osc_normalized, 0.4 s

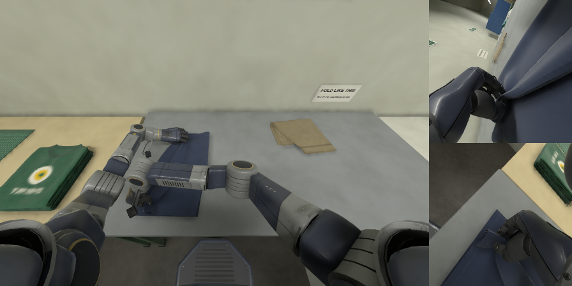R 302 279 874, 1 -25 -97, -7 96 -25, 5, tips 15 40 123, 21 60 125, 4 60 125, -12 60 122, -28 61 109. L 641 179 875, 43 -38 -82, 10 92 -37, 6, tips 16 -40 123, 21 -60 125, 4 -62 125, -13 -61 122, -28 -63 109. Base. Head 0 50. Camera 112 3 1493, 64 0 -77, 0 -100 0

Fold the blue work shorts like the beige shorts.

[-0.002, 0.001, -0.005, 0.000, 0.000, 0.000, 0.45, 0.000, -0.034, 0.001, 0.001, 0.021, -0.001, 0.000, 0.016, 0.000, 0.000, 0.015, 0.000, -0.001, 0.038, 0.000, 0.000, 0.000, 0.000, 0.000, 0.000, 0.000, 0.43, -0.001, 0.033, 0.002, 0.001, -0.019, 0.002, 0.000, -0.014, 0.000, 0.000, -0.012, 0.000, -0.001, -0.018, 0.000, 0.000, 0.000, 0.000, 0.000, 0.000]
